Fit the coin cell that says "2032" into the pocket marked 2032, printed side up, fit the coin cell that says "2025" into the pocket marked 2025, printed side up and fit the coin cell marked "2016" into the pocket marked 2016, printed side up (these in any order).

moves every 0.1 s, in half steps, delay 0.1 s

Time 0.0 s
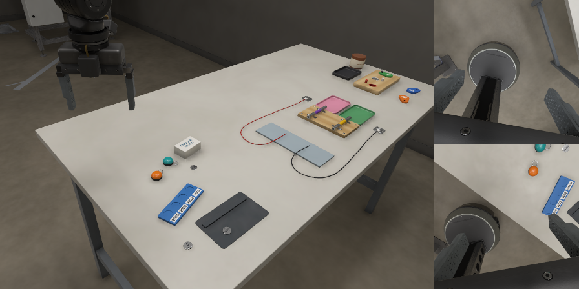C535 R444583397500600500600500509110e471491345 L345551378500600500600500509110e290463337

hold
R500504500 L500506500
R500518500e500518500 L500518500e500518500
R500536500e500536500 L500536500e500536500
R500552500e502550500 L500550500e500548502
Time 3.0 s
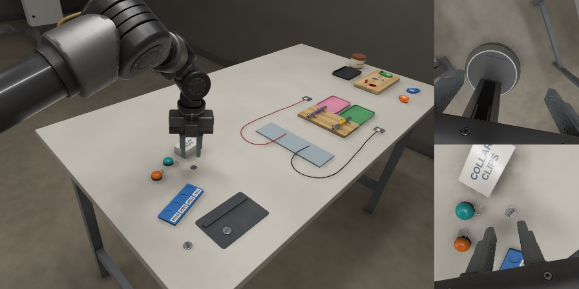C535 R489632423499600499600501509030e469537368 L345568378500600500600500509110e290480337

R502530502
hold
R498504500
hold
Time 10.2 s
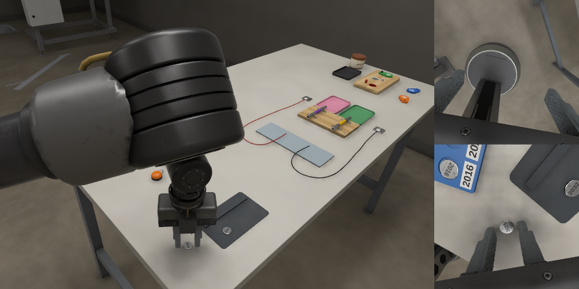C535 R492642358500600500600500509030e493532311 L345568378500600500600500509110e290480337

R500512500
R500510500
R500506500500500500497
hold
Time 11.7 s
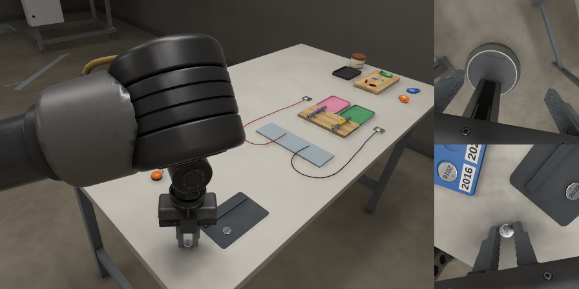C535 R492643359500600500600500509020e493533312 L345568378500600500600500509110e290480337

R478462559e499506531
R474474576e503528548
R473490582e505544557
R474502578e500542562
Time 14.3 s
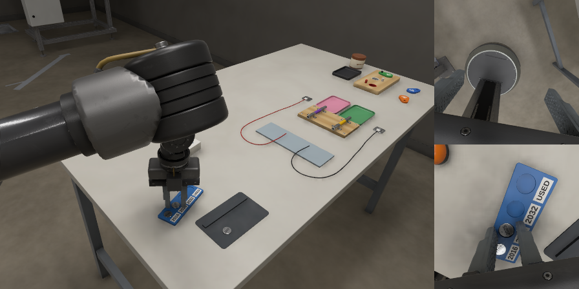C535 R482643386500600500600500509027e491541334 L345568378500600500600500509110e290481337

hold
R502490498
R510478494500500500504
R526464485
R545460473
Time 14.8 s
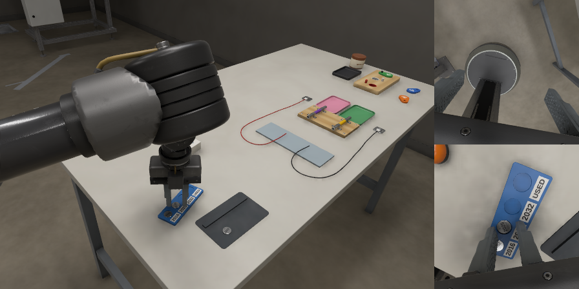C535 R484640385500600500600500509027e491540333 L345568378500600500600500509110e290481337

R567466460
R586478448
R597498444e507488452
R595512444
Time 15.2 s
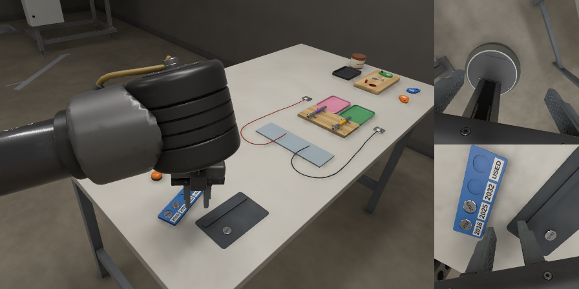C535 R498634377499600501600501509031e494541322 L345568378500600500600500509110e290481337

R578524454
R555532465
R531530480
R514524493
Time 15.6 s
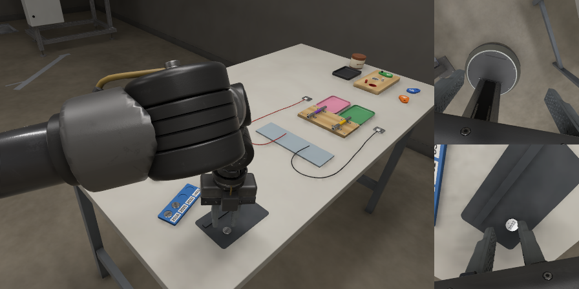C535 R512639369499600500600501509031e495540317 L345568378500600500600500509110e290480337

R502514498
R500504500
hold
hold
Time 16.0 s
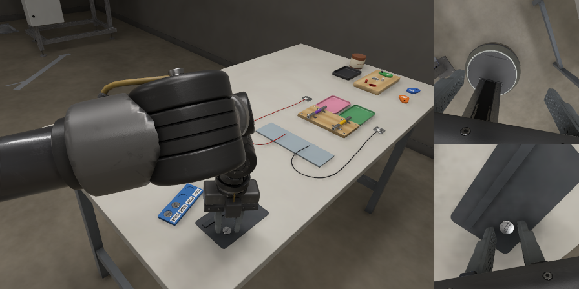C535 R513642368500600500600500509031e495542317 L345568378500600500600500509110e290480337

hold
R500502500
R500506502
R500510502500500500497
R500512502
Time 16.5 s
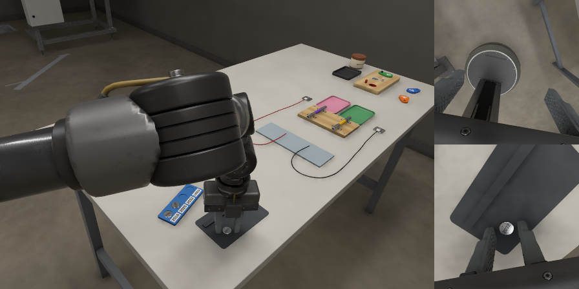C535 R513642368500600500600500509031e495542317 L345568378500600500600500509110e290480337

R500510502
hold
R500502500500500500497
hold
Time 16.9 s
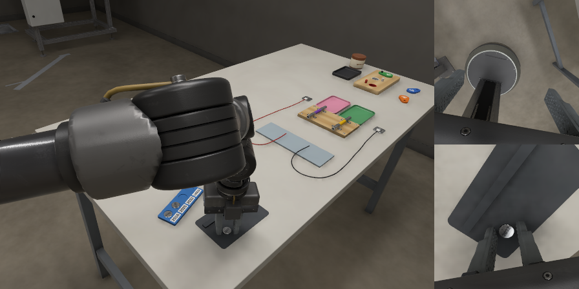C535 R513644369500600500600500509024e495544318 L345568378500600500600500509110e290480337

R500502500500500500497
hold
R500502500500500500497
hold
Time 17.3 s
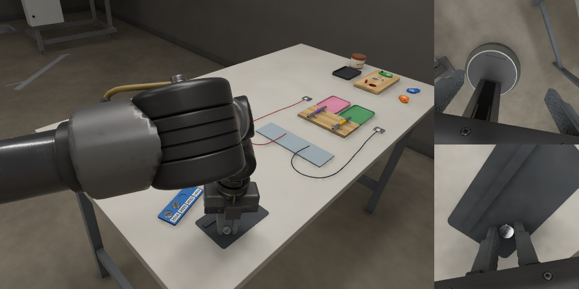C535 R513644369500600500600500509020e495544318 L345568378500600500600500509110e290480337

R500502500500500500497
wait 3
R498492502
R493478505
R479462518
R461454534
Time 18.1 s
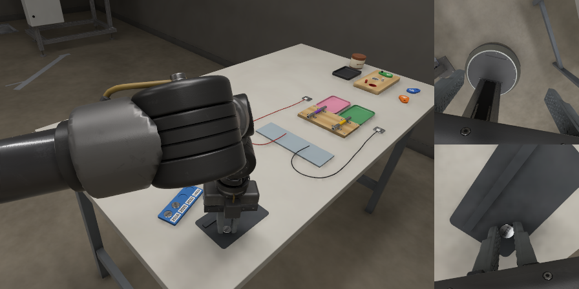C535 R513642369500600500600500509020e495542318 L345568378500600500600500509110e290480337

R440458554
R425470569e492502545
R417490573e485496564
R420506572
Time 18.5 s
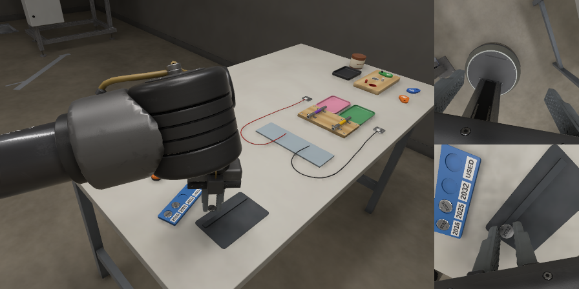C535 R502634379500600500600500509020e494542323 L345568378500600500600500509110e290480337

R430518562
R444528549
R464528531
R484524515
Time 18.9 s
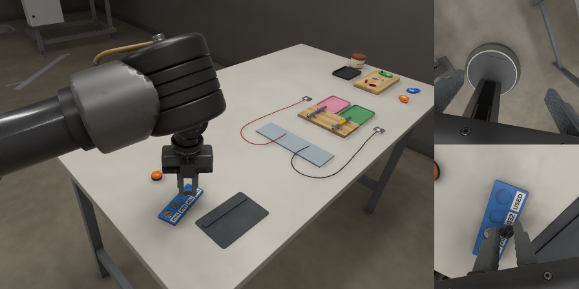C535 R488638391501600499600500509020e489539337 L345568378500600500600500509110e290480337

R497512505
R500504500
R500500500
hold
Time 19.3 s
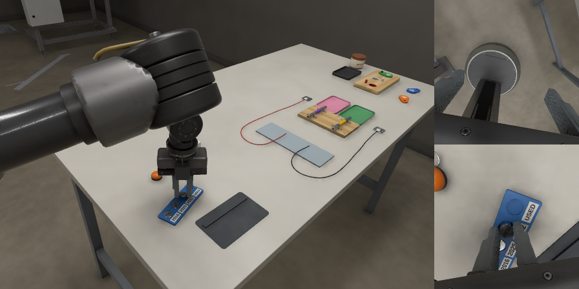C535 R486641393500600500600500509020e488540340 L345568378500600500600500509110e290480337

hold
R500502500
R500506500
R498508500
R498510500
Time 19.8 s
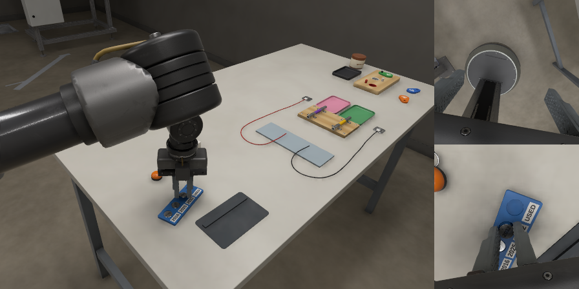C535 R486641393500600500600500509020e488540340 L345568378500600500600500509110e290480337

R500508500
hold
hold
hold
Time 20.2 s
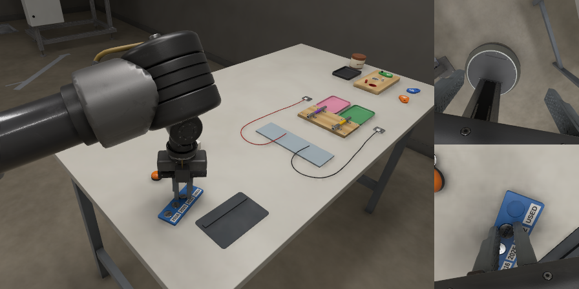C535 R486643393500600500600500509020e488541340 L345568378500600500600500509110e290480337

hold
R500502500500500500507
hold
hold
hold
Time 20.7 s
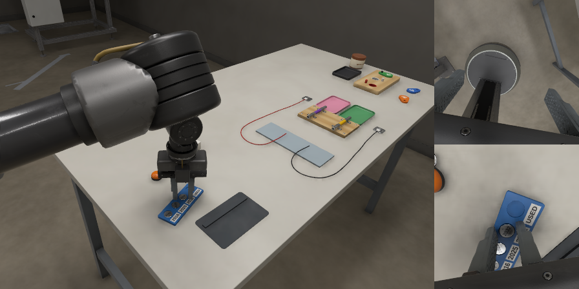C535 R486643393500600500600500509027e488541341 L345568378500600500600500509110e290480337

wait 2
R500488498
R500472498500500500534
R499448496
R498430491
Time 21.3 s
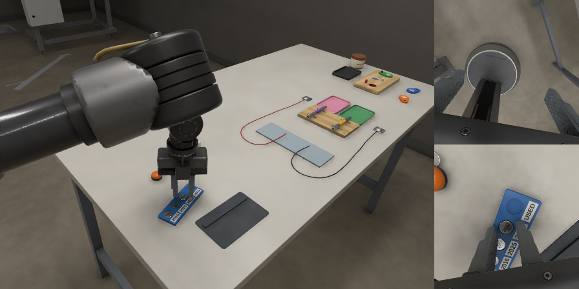C535 R486639393500600500600500509033e489540339 L345568378500600500600500509110e290480337

R497418487
R498420483
R500434482e496462474
R500452484e492462482
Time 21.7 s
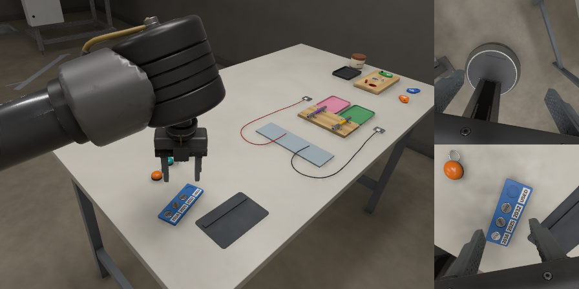C535 R486624390500600501600500509061e489534333 L345568378500600500600500509110e290480337

R498476489e492472492
R498490498
hold
hold
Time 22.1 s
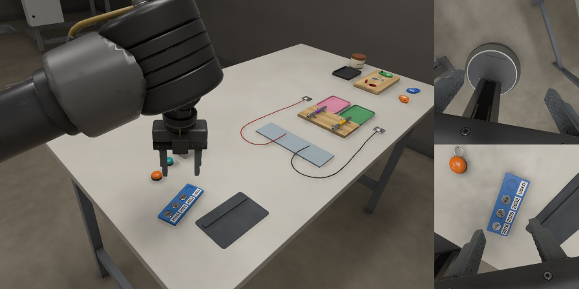C535 R486619388500600500600500509061e488529330 L345568378500600500600500509110e290480337

hold
hold
hold
hold
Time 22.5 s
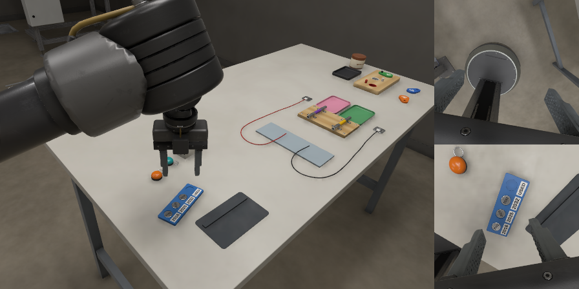C535 R486619389500600500600500509061e488528331 L345568378500600500600500509110e290480337

hold
hold
hold
hold
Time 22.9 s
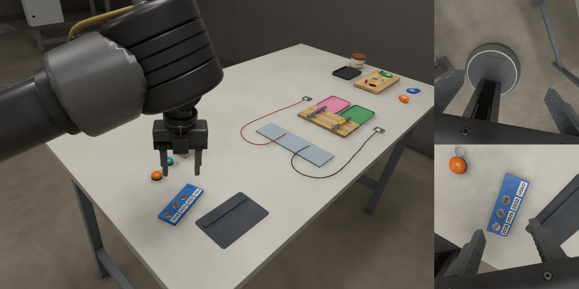C535 R486619389500600500600500509061e488528331 L345568378500600500600500509110e290480337

done
